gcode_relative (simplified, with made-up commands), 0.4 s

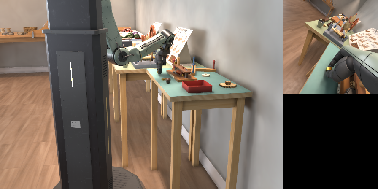R 534 -237 828, -1 0 -100, 93 38 -1, 0, tips 19 42 148, 22 66 150, 8 54 76, -14 52 67. Base. Camera -1243 -601 1216, 92 25 -29, 26 -97 -1

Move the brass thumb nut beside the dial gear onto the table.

G91 G1 X-0.1 Y-0.3 Z-3.7
